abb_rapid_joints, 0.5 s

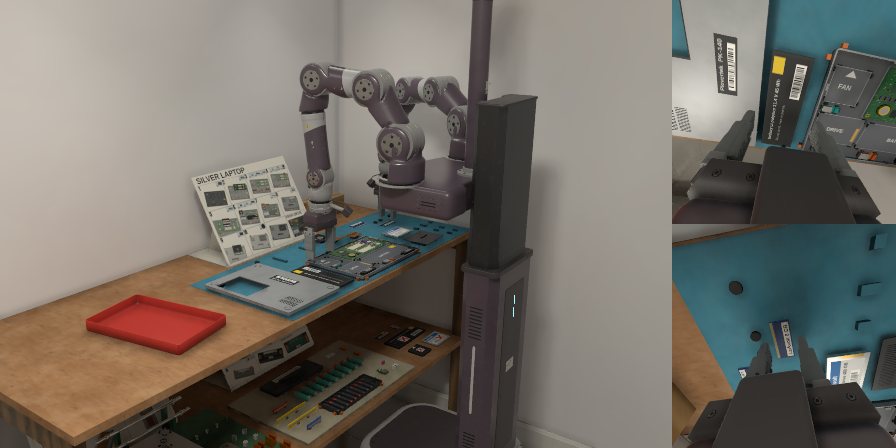R joints 23 60 23 77 1 22 65, 453 -357 37, -1 1 -100, -100 -2 1, 39. L joints 8 31 41 115 -2 -7 -6, 308 221 89, 1 0 -100, -1 -100 0, 80. Torso joints 812. Base. Camera -928 1764 785, 58 -76 -30, -80 -61 0
T_ROB_R: MoveAbsJ [23.2,59.5,22.7,76.7,0.5,21.8,65.0], vmax, fine, tool0;
T_ROB_R: g_MoveTo 38.8;
T_ROB_L: MoveAbsJ [7.9,31.2,40.8,114.9,-2.3,-7.4,-6.3], vmax, fine, tool0;
T_ROB_L: g_MoveTo 79.9;
Set_torso [812.4];
Set_base [0.0,0.0,0.0];

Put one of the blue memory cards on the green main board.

T_ROB_R: MoveAbsJ [23.1,63.9,22.7,73.4,0.5,20.5,65.0], vmax, fine, tool0;
Set_base [0.0,-0.1,0.0];
